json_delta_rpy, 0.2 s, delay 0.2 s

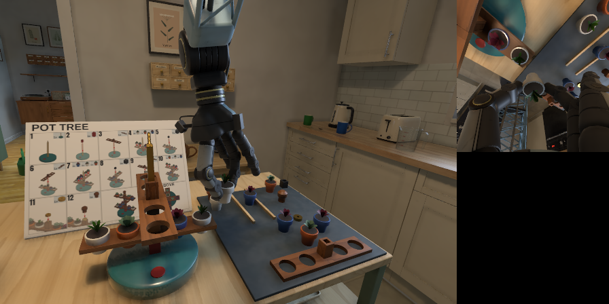R 656 106 180, -18 -11 -98, 38 -92 4, 38, tips 0 -31 176, 30 103 173, 0 30 178, -30 101 174. Camera 285 389 399, 75 -59 -29, -60 -80 5

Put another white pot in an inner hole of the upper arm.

{"arm": {"position": {"x": 28.2, "y": 21.3, "z": 24.0}, "rotation": {"roll": -0.1, "pitch": 0.0, "yaw": -7.0}, "grip": 0.16, "ring": {"ring_x": 0.0, "ring_y": -2.0, "ring_z": 0.7}}}
